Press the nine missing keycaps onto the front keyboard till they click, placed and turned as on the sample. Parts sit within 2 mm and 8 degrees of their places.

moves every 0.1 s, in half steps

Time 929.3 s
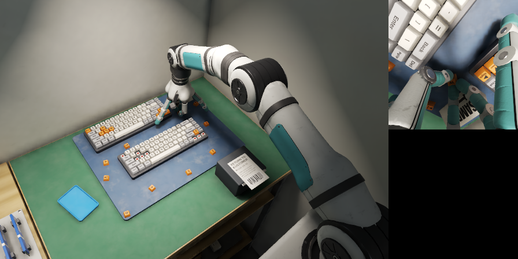C549 R498714459500600500460500592010t500486647i599468640m507510646r493511647l403468641e543611377

R478426459500486500500i503499498r503495497l503501502
R458448427500474500500
R442480400500466500500i503499497m497498498l498500499
R435498389500462500500
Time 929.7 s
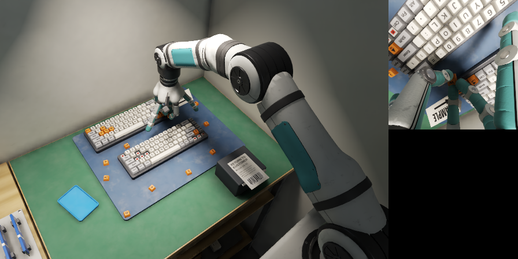C549 R488706442500600500442500581010t500486647i601467639m507510646r492511647l404469642e539596369

R435500389500460500500
R435500389500460500500i503499497m498499499r504495497l498499498
R434500391499462499500
R439502395497464500500
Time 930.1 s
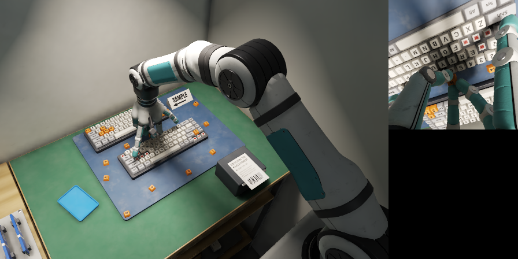C549 R473707419501600500421500561010t500486647i599468641m507510646r492511647l403468641e532588358

R445506405499466501500l501500500
R462516434499476501500
R481524464500486500500
R495518488
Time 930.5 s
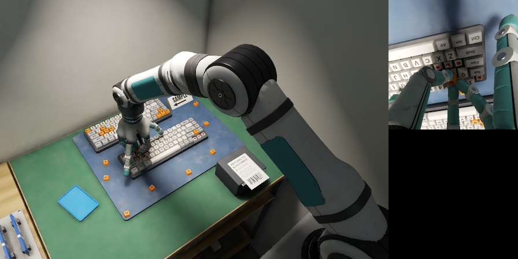C549 R465711407500600500412500548010t500486647i599468641m507510646r492511647l404469641e526587352

R501506496
hold
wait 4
R504496501t500504498m497499498r504494496
hold
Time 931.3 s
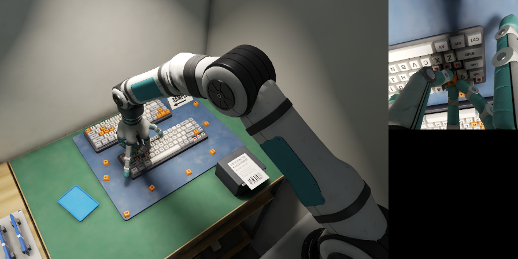C549 R465711407500600500412500548010t500486647i599468641m507510646r492511647l404469641e526587352

hold
hold
R500502500
R497504500
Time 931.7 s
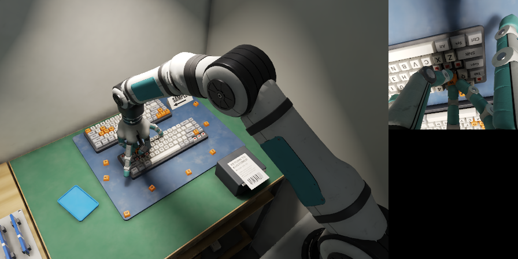C549 R465711407500600500412500548010t500486647i599468641m507510646r493510647l404469641e526587352

R499502499499498501500
hold
R503498500500500500500
hold
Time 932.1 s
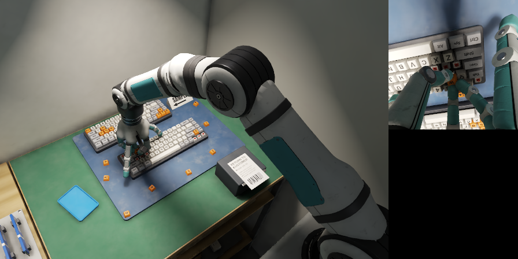C549 R464711407500600500412500548010t500485647i599468641m507510646r493510646l404469641e526588352

R503498500
Rt500503499i504498497m498500500r504496498
Rt500501500i502499499m499500500r501499499
Rt500499500i501500500m500501500r499500500
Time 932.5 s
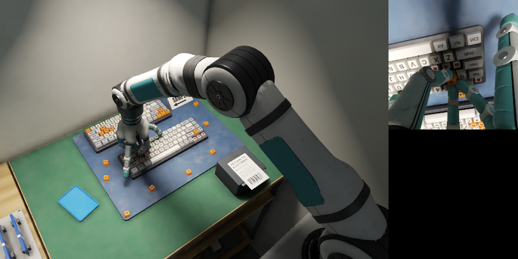C549 R464711407500600500412500548011t500485648i600468640m507510646r492510647l404469641e526588352

Ri500501500r499501500
Rm501501500
Rt500499500m501501500r499501500
Rt500498500i502499498m501502500r498502500l499500499
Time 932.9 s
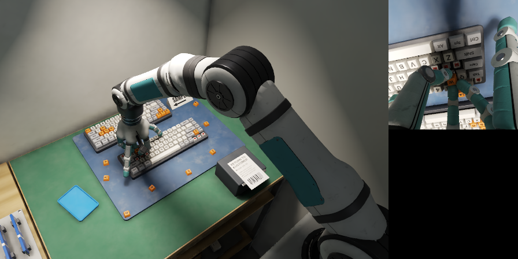C549 R464711407500600500412500548014t500483647i596469643m508511646r492511646l404469641e526588352

Rt500498499r498503500
Rt500499499
Rr499501500
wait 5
R503494500
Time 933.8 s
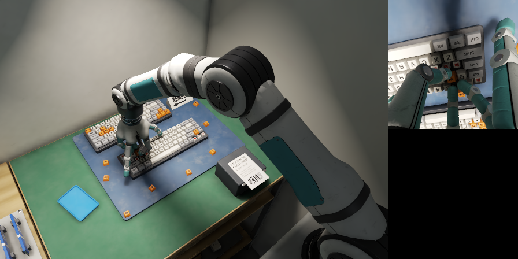C549 R464712407500600500412500548017t500482646i595470643m509512646r490513646l403469640e526588352

R503490500
R503490500t500501500i510497493m501500500l494498497
Ri513495490m501501500l489496493
Ri511496492r500501500l489496492
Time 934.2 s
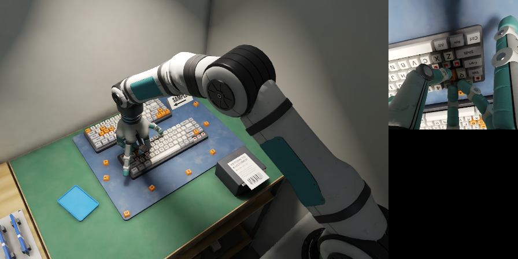C549 R464710407500600500412500548017t500483646i599468640m509512646r490513646l398467638e526587352

Ri513495489l491497493
R506498500t500501500m500500501r501499500l493498494
R511498499t500505500m498497500r503497500
R517498499m498497500
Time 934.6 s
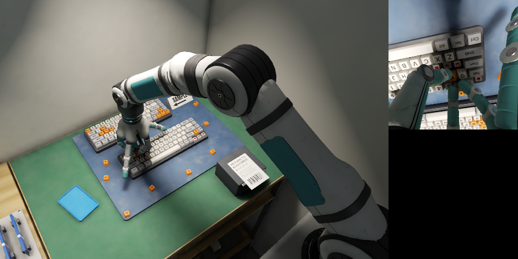C549 R465710407500600500412500548016t500484646i609464632m509513647r491513646l388464630e526587352

R514500499t500505500m497496500r503496500
Rt500505500m497497500r503496500
Rt500505500m497496500r503496500
R501502501t500505500m497496500r503496500
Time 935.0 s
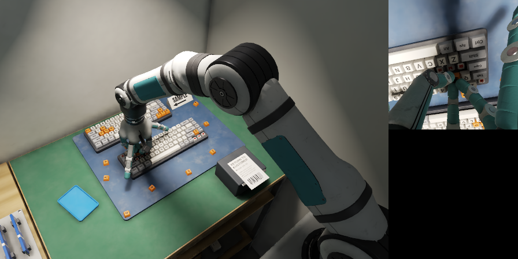C549 R466711407500600500412500548006t500491647i610464632m507509647r493509647l387463629e527586352

R503508500t500505500m496496500r504495501
R503516500m495495502r505494502
R504530498t500504498m495496499r504496499
R505542497t500506497i500501500m495497497r504497497l504501504
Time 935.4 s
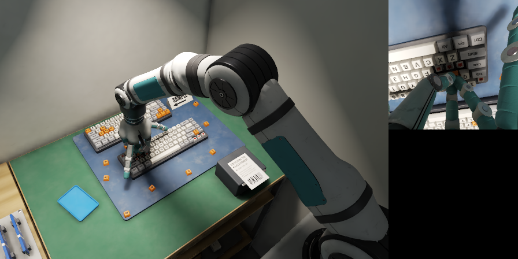C549 R465711407499600501412499548000t500491649i610464632m506502649r494503649l387463629e527587352

R510544495t500508496i499501501r505499498l505502505
R514542494t500513493i498501501m493497495r508496496l506502505
Rt500523485i499500501m487489489r514488490l504501503
Rt500530478i498500502m482483483r518481483l504501503
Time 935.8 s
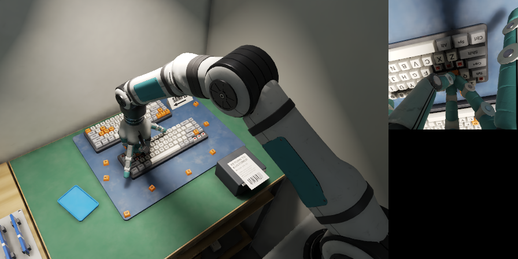C549 R465711408498600501412498548000t500492648i606466636m507502647r495502647l393465635e526588353

R511538494t500527480m484484485r516484485l505501504
R511514494497502495500t500512490i501500499m492495493r507495493l502501501
R508488500495504490500t500487498i505499496m510519503r491516500l496499497
R502474513493514481500t500467501i507498494m519532501r480531500l491497492
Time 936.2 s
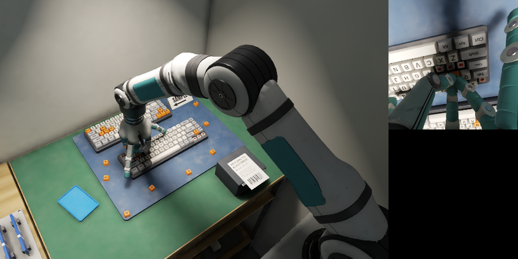C549 R466711408502600500413501549000t500492646i606466635m507504646r494504647l396466636e526588353

R495462530496522472500t500462502i506498494m519532501r480531501
R494466537497528465500t500474501m513522499r487520500
R494474537498526466500t500488499i502499498m507511499r492512499
R496488529500520473500i504499496
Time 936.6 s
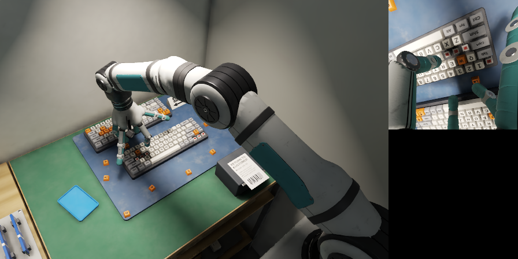C549 R465704415523597494426522564068t500457647i609465632m525534647r476533647l388463629e521602357

R501494514502512486500i504499496
hold
R503496500500500500500i503499497
Ri502499498
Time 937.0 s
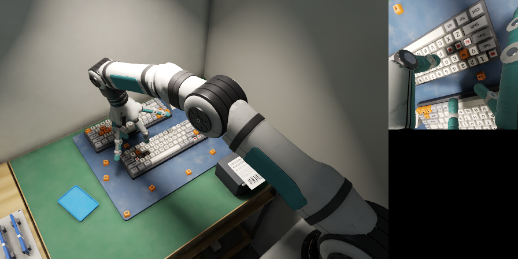C549 R465704417529595493431526567074t500455647i610464632m526536647r474536647l387463629e519609358

R503500500
Ri503499497
R503514503
R502534504
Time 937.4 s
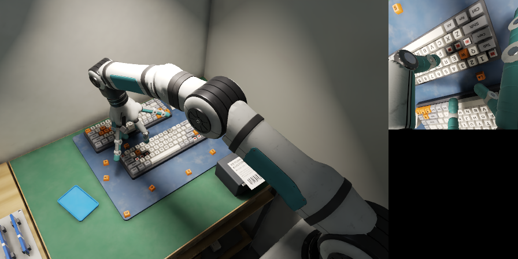C549 R465705417529595493431526567074t500455647i611464631m526536647r474537647l387463629e519610358

R502548504i502499498
R500546503
R497530497
R491510489
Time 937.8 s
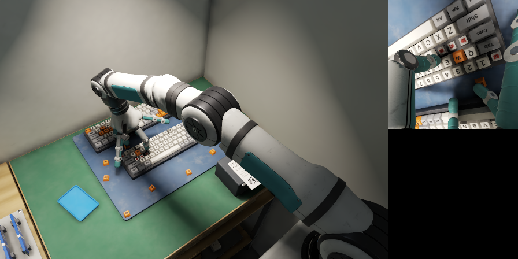C549 R464714418530595493431527567072t500455647i613463629m525535646r474537647l387463629e518617359

R486502485
R485500484
R491500489m503503501
Rm503504501
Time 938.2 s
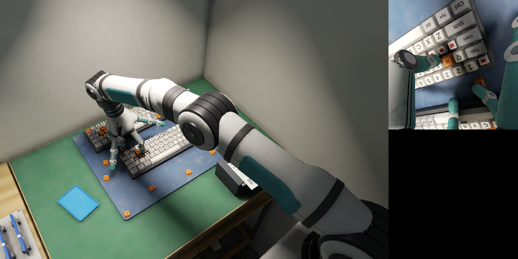C549 R461714415529595493431526567072t500455647i613463629m524534646r474537647l387463629e516619358

R505488497m504504501
R505474497m504505501
R504474498m502502500
R504486498m499500500
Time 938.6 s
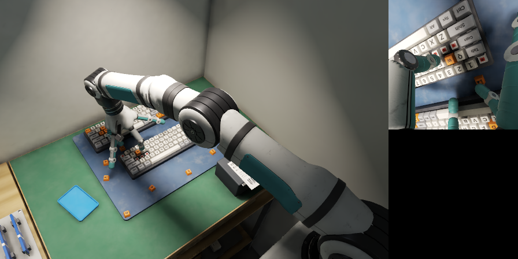C549 R461711415529595493431526567075t500455647i613463629m528538647r474537647l387463629e516616357

Rm499499500
hold
Rt500501500r500499500
R497488500500498506500t500505500m497496500r502496500
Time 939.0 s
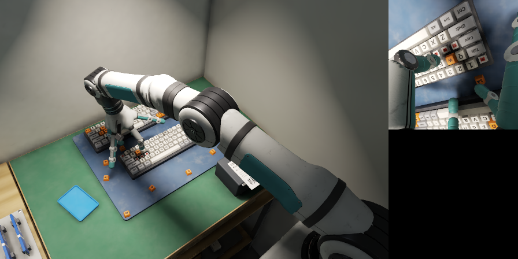C549 R461710415529595493431526567074t500456647i613463629m527537647r474536647l387463629e516616357

R490474502501494514500t500508500m495494500r504494500
R480474504503488527500t500510500m494491500r506492500
R470488503505482539500t500511500m493491500r507491500
R470498503505482539500t500511500m493490500r507490500
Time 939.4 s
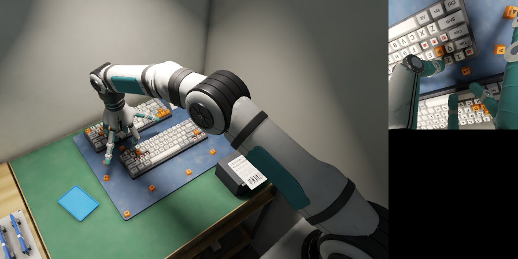C549 R455707416508600498420508560052t500468647i613463629m520528647r480528647l387463629e519604356

R478500504505486531500t500512500m493490500r507490500
R487500502504492517500t500506500m493490500r507491500
R496498502502496507500t500505500m496495500r503496500
R501498499t500502499m499498499r501499499
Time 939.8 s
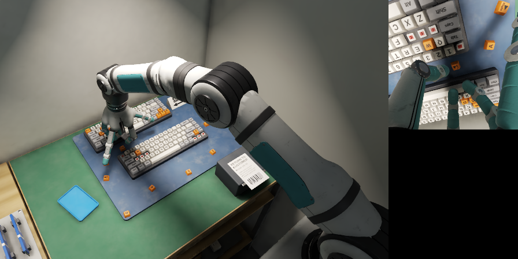C549 R451708416498600500417498556031t500476647i613463629m514519647r486519647l387463629e522599356

Rt500509497i498501502m496495497r504495497l502501502
Rt500502500i499500500m499498500r501498500l499500500
Rt500505498i499500501m496495498r503496498l501501502
R506496500500502497500t500502498i499500501m497496498r502497498l502501502
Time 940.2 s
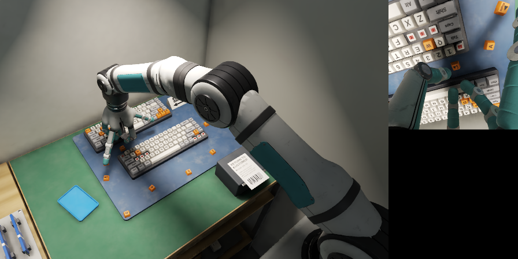C549 R452707416498600500417498556022t500482645i612463630m511515646r488516645l387464629e522599356

R513492498498506487500t500494500i500501500m503504500r497504500l502501502
R519494493496512478500t500480502i500501500m512516502r489515502l499500499
R528500490494516468500t500473502i501500499m516521502r485521502
R531506490495518463500t500479501i502499498m513518501
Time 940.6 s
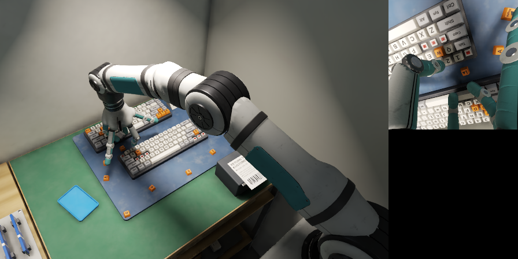C549 R456707415516599496424515563058t500462646i610465632m521529647r479529646l390465632e519605356

R528508493497516468500l496498496
R522506493500510479500i504498496
R515502495501504490500l498499498
Ri503499497
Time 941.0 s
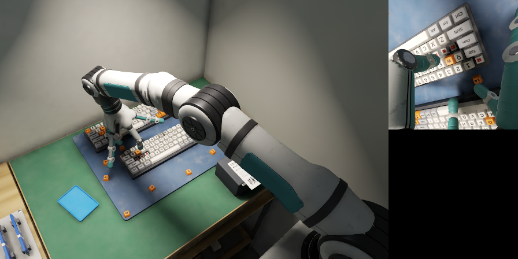C549 R460708413529595494431526568074t500455646i612463630m526536647r474536646l387463629e516613356

R503498500
hold
hold
Ri502499498
hold
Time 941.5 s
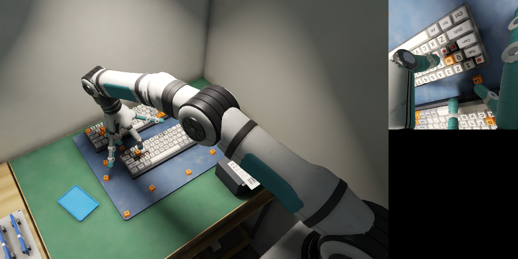C549 R460708413529595494431526567074t500455646i611464631m526536647r474536646l387463629e516614356

R503506500
R501520499i501500499
R500526500
R501524501
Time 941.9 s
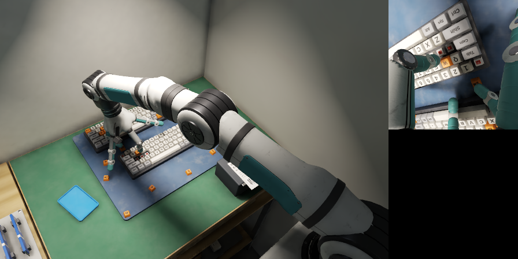C549 R459713414529595494431526567074t500455646i612464630m526536647r474536646l387463629e516617357

R509516505499500499500
R515504510i502499498
R521502513
R522500514
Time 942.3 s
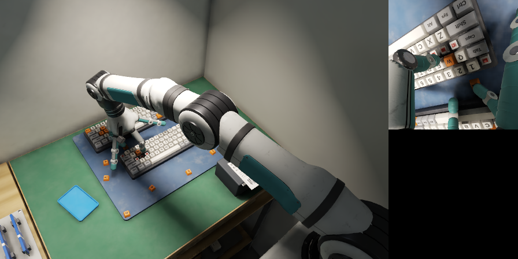C549 R462714416529595493431526567073t500455646i613463629m525535646r474536646l387463629e516619358

R518500510i501500499m502503501
hold
R506490500
R504474498m502504501
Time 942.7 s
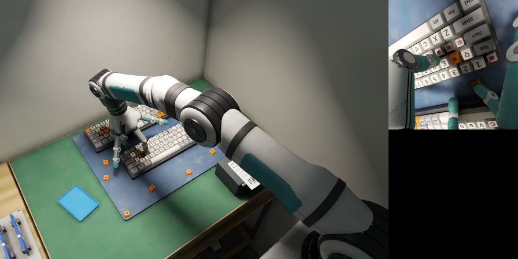C549 R463713417530595493431527567074t500455646i613463629m527537647r474536646l387463629e517617359

R504472498m501502500
Rm499500500
Rm499499500
hold
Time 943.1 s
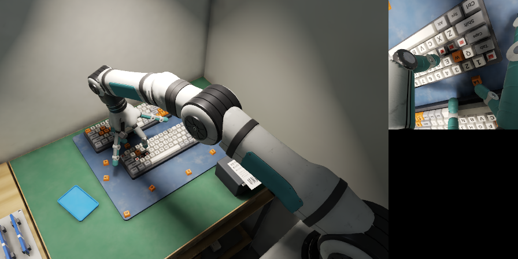C549 R463710417530595493431527567074t500455646i613463629m527537647r474536646l387463629e517615358

hold
R497488500499496507500t500504500m498497500r502497500
R490474502499488516500t500507500m496494500r504494500
R479474503502476528500t500510500m494492500r506492500
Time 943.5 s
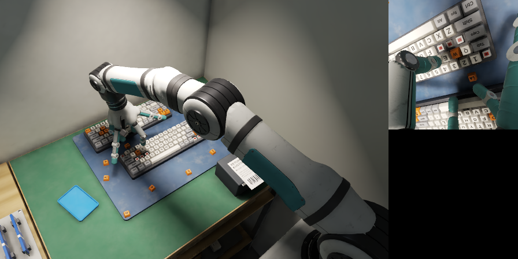C549 R461707417523597495425521563066t500459646i613463629m524534647r476533646l387463629e518611358

R467488500502466540500t500511500m493490500r507491500
R469498502504468538500t500511500m493490500r507491500
R476500503503476530500t500512500m493490500r507491500
R487500502502486518500t500511500m493490500r507491500
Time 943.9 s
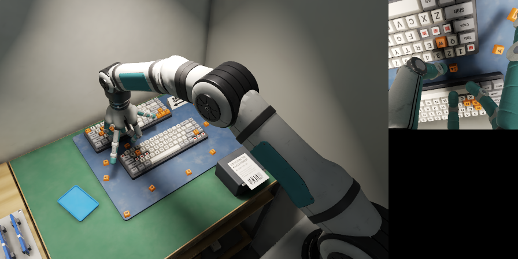C549 R454707418499600500411499546039t500473647i613463629m516523647r484523647l387463629e522599356

Rt500505498i499500501m497495498r503496498l501500501
Rt500501500i499500500m499499499r500499500l501500500
Rt500501500i499500500m499498500r501499500
Rt500505499i499500501m497496499r502497499
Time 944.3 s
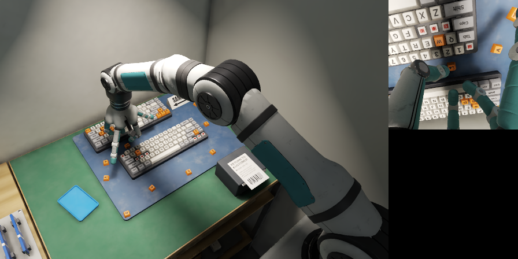C549 R454707418498600500411498545031t500477646i611464630m514519646r486520646l390464632e523598356

Rt500515492i497501503m491488493r508488493l501500501
Rt500500501i501500500m500499500r500499500l496499496
R506496500500502497500t500492503m504506502r496505502l496499496
R517494499498512487500t500485505m509512504r492511504
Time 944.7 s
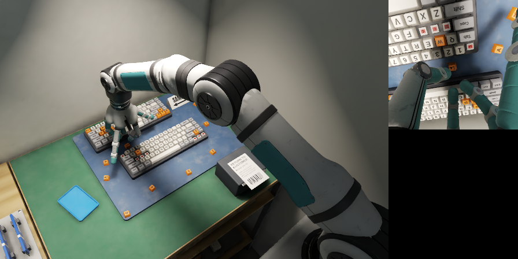C549 R454707418500600500411500546027t500478646i612464630m512517646r487518645l391464633e523598356

R530494500496520478500t500486501m508512502r492511502l497499498
R541500502495530466500t500488500m508511501r493510501l498499498
R544506502496532462500t500488500m507510500r493510500l496499496
R537508501500526467500t500489500m507510500r493510500
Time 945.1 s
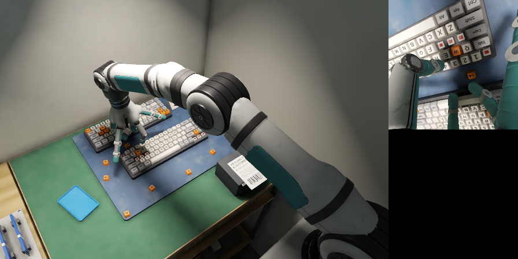C549 R463708418523597494426521563057t500463647i613463629m521529647r479529646l389464630e520607358

R527504500502518477500t500490500m506508500r494509500
Rt500494500r496506500
R506498500500502497500
hold
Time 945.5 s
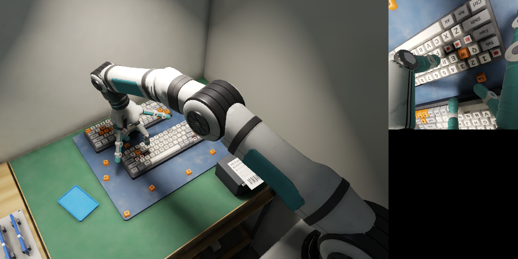C549 R465708418530595493431526568073t500455647i613463629m526536647r474536647l387463629e519612359

hold
R503512500
R503526500
R503528500
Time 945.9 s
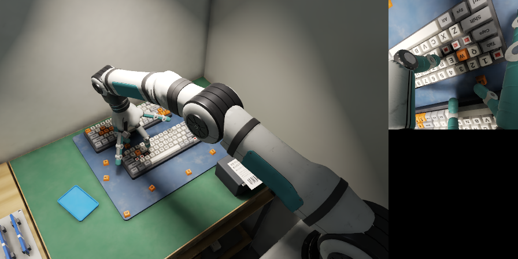C549 R465712418530595493431527567073t500455647i613463629m526536647r474536647l387463629e518615359

R501520499
R497512492
R488502487
R485500484m502502501
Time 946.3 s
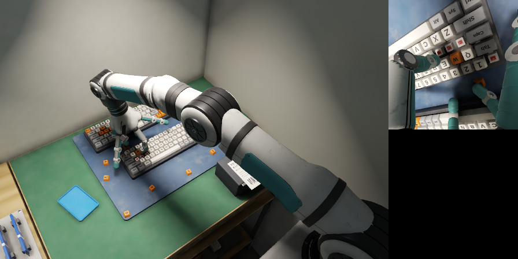C549 R463714416529595493431526567072t500455647i613463629m524534646r474536647l387463629e517617359

R486500485m503503501
R492500491
R501496496m504504501
R504484498
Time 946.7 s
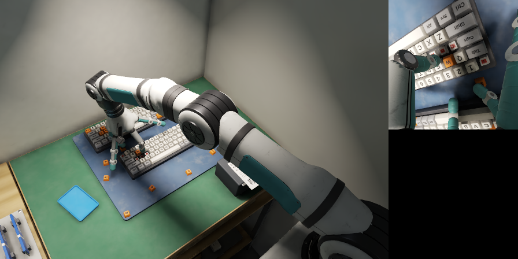C549 R461714415529595493431526567073t500455647i613463629m526536647r474536647l387463629e516618358

R506472500m503504501
R504476498m500501500
Rm499499500
hold
hold
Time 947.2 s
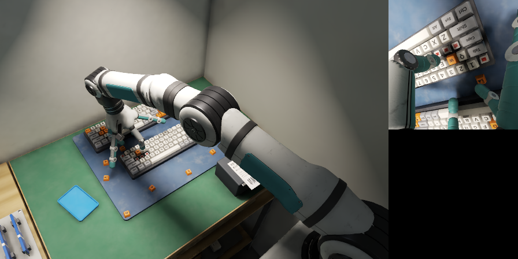C549 R461710415529595493431526567075t500455647i613463629m527537647r474536647l387463629e517616357

R496484502500494508500t500504500m498497500r502497500
R487472502501486520500t500507500m496495500r504494500
R476476503500474533500t500510500m494492500r506492500
R469492505502468540500t500511500m493491500r507491500
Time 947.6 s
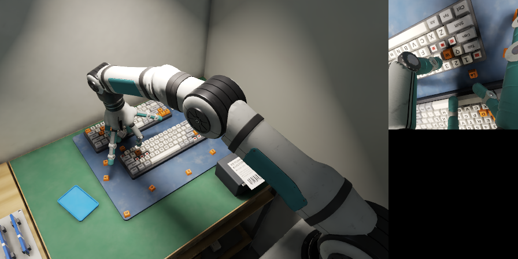C549 R458707415517598496421516560063t500462647i613463629m524533647r477532647l387463629e519606356

R472498504505472537500t500511500m493490500r507490500
R480500504504480525500t500511500m493490500r507490500
R492500500501488514500t500510500m493490500r507490500
R499500499500496506500t500505500m496495500r503496500
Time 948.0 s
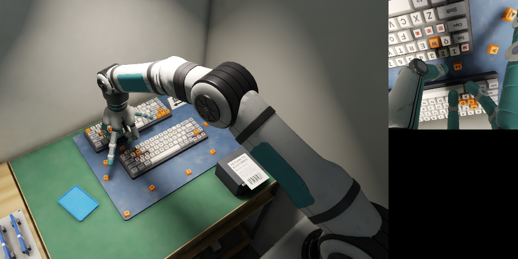C549 R452708416498600500411499546036t500475647i613463629m516522647r485521647l387463629e522599356

Rm498497499r501498499
R503496500t500507497i499500501m496494497r504495497l502501502
R506496500500502500500t500499500i500500499m500500499r499501500l500500501
R511494497498508490500t500494500m503504500r497504500
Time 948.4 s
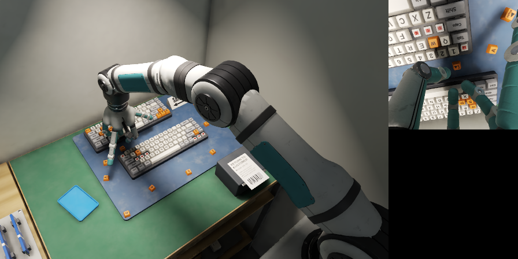C549 R452707416498600500412498547025t500480645i613463630m512517646r488517645l388464630e522598356

R517492493497518479500t500488501m506509501r494509501
R523498489497526468500t500488501m507510501r493510501
R529506488496530462500t500488500i502499498m507510500r493510500l499499499
R528508490498528466500t500489500i502499498m507510500r493510500
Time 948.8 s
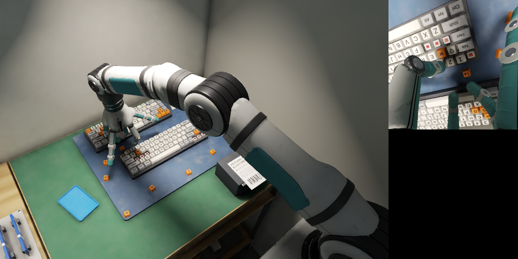C549 R457707414519598496423517561051t500466647i609465633m519527647r481527646l388464630e518607356

R522506493500520476500t500489500m507510500r493509500
R515502495i504499496l499500499
R508498497500502497500
hold
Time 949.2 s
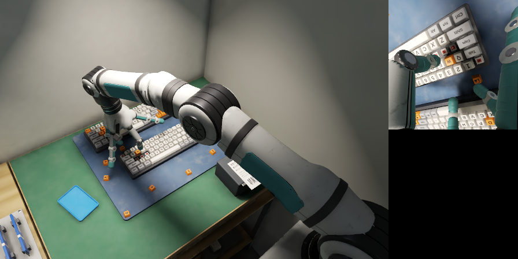C549 R460708413529596493431525567073t500455647i609465633m526536647r474535646l387463629e516613356

hold
hold
hold
R501512499
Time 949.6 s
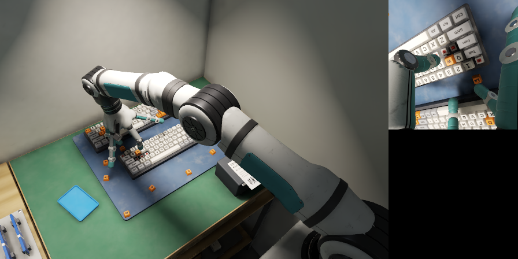C549 R460708413529596493431525567074t500455647i609465633m526536647r474536646l387463629e516613356

R500524500499500499500
R500528500
R504522501
R510510506
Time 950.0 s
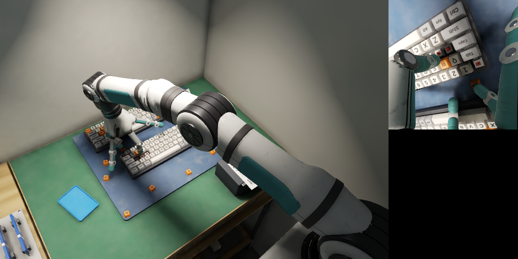C549 R460714414529595493431526567073t500455647i609465633m526535646r474536646l387463629e515619357

R518502510
R521502513
R521502513
R516500509m501502501
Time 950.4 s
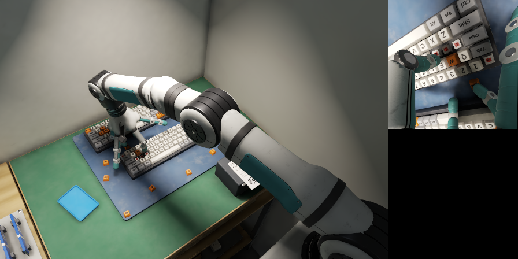C549 R463714416529595493431526567072t500455647i609465633m525534646r474536646l387463629e517618358

R510498504m502503501
R506484500m502503502
R504472498m502504502
R503474500m501501500
